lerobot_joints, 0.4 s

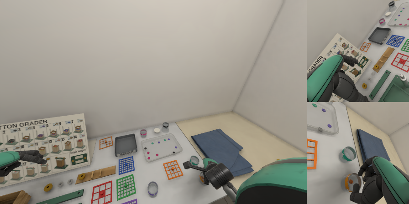R joints -40 14 16 139 -10 -76 45, 247 -390 50, -9 -9 -99, 70 -71 0, 12, tips 18 28 106, 18 66 108, 6 44 73, -10 42 63, -22 40 58. L joints 114 92 -113 131 81 -53 12, 403 269 251, 1 0 -100, -87 49 -1, 96, tips 15 12 123, 24 -105 124, 6 -106 125, -10 -40 66, -22 -39 60. Torso joints 332. Base. Camera 105 -35 616, 80 -35 -48, -39 -92 2
{"right_j1.pos": -40.0, "right_j2.pos": 13.6, "right_j3.pos": 15.9, "right_j4.pos": 138.6, "right_j5.pos": -10.3, "right_j6.pos": -76.5, "right_j7.pos": 44.6, "right_grip.pos": 12, "right_thumb_x.pos": 17.8, "right_thumb_y.pos": 28.2, "right_thumb_z.pos": 106.2, "right_index_x.pos": 17.8, "right_index_y.pos": 65.8, "right_index_z.pos": 108.0, "right_middle_x.pos": 6.5, "right_middle_y.pos": 43.6, "right_middle_z.pos": 73.3, "right_ring_x.pos": -9.6, "right_ring_y.pos": 41.6, "right_ring_z.pos": 63.0, "right_little_x.pos": -21.6, "right_little_y.pos": 40.0, "right_little_z.pos": 57.9, "left_j1.pos": 114.2, "left_j2.pos": 92.2, "left_j3.pos": -113.2, "left_j4.pos": 130.6, "left_j5.pos": 80.7, "left_j6.pos": -52.6, "left_j7.pos": 11.9, "left_grip.pos": 100, "left_thumb_x.pos": 15.1, "left_thumb_y.pos": 12.3, "left_thumb_z.pos": 123.0, "left_index_x.pos": 23.9, "left_index_y.pos": -105.4, "left_index_z.pos": 124.3, "left_middle_x.pos": 6.0, "left_middle_y.pos": -106.2, "left_middle_z.pos": 125.3, "left_ring_x.pos": -10.2, "left_ring_y.pos": -39.7, "left_ring_z.pos": 66.0, "left_little_x.pos": -21.7, "left_little_y.pos": -38.6, "left_little_z.pos": 59.9, "t1.pos": 332.4, "forward.pos": 0.0, "left.pos": 0.0, "turn_left.pos": 0.0}

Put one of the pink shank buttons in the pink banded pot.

{"right_j1.pos": -38.5, "right_j2.pos": 21.0, "right_j3.pos": 13.1, "right_j4.pos": 137.1, "right_j5.pos": -2.7, "right_j6.pos": -70.6, "right_j7.pos": 35.4, "right_grip.pos": 12, "right_thumb_x.pos": 17.8, "right_thumb_y.pos": 28.1, "right_thumb_z.pos": 106.7, "right_index_x.pos": 17.8, "right_index_y.pos": 65.8, "right_index_z.pos": 108.0, "right_middle_x.pos": 6.5, "right_middle_y.pos": 43.3, "right_middle_z.pos": 73.7, "right_ring_x.pos": -9.6, "right_ring_y.pos": 40.6, "right_ring_z.pos": 64.9, "right_little_x.pos": -21.6, "right_little_y.pos": 39.0, "right_little_z.pos": 59.2, "left_j1.pos": 114.2, "left_j2.pos": 92.1, "left_j3.pos": -113.2, "left_j4.pos": 130.5, "left_j5.pos": 80.7, "left_j6.pos": -52.6, "left_j7.pos": 12.0, "left_grip.pos": 100, "left_thumb_x.pos": 15.1, "left_thumb_y.pos": 12.0, "left_thumb_z.pos": 123.1, "left_index_x.pos": 23.1, "left_index_y.pos": -105.7, "left_index_z.pos": 124.2, "left_middle_x.pos": 6.0, "left_middle_y.pos": -106.2, "left_middle_z.pos": 125.3, "left_ring_x.pos": -10.2, "left_ring_y.pos": -39.8, "left_ring_z.pos": 65.9, "left_little_x.pos": -21.1, "left_little_y.pos": -38.6, "left_little_z.pos": 60.3, "t1.pos": 332.5, "forward.pos": 0.0, "left.pos": 0.0, "turn_left.pos": 0.0}
